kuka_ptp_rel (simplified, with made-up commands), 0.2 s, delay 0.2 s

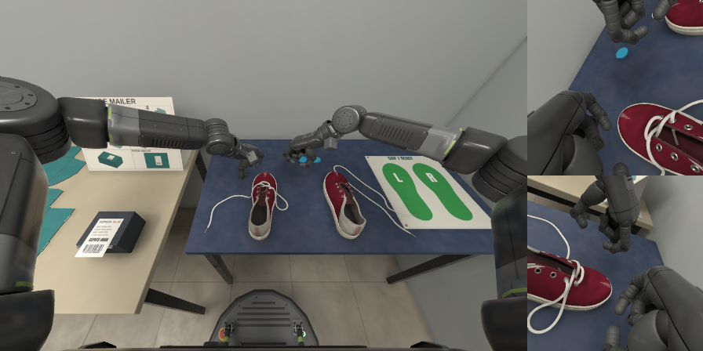R joints 94 41 -98 87 109 -49 -22, 531 -118 160, -8 4 -100, 47 88 0, 5, tips 18 32 106, 18 62 108, 7 43 74, -10 40 66, -22 39 59. L joints 108 26 -122 96 79 -34 42, 524 42 132, -6 1 -100, -79 61 5, 25, tips 16 -19 107, 16 -75 108, 7 -43 74, -10 -40 66, -22 -39 60. Torso joints 275. Base. Head 0 46. Camera 101 -1 602, 66 0 -76, 0 -100 0

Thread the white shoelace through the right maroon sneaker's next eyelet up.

R: GRIP(6.1)
L: PTP_REL {A1 -0.32, A2 -3.29, A3 0.40, A4 1.74, A5 -4.82, A6 -7.19, A7 13.28}
L: GRIP(7.8)
L: SET_index({index_x 0.8, index_y 0.0, index_z 0.3})
